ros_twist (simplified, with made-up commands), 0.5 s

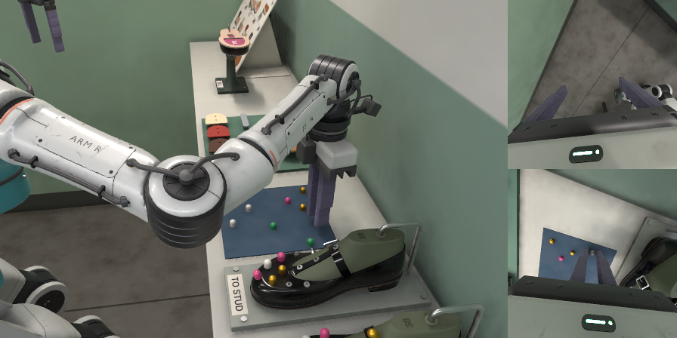R 440 -529 29, 0 0 -100, -53 -85 0, 21. L 484 471 139, 0 0 -100, 0 -100 0, 128. Camera -99 -832 522, 64 54 -55, 64 -76 0

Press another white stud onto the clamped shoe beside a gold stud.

right_twist: {linear: {x: 0.000, y: 0.000, z: -0.013}, angular: {x: 0.00, y: 0.00, z: 0.00}}
right_gripper: {position: 0.000}
left_twist: {linear: {x: 0.000, y: 0.000, z: 0.000}, angular: {x: 0.00, y: 0.00, z: 0.00}}
left_gripper: {position: 0.128}
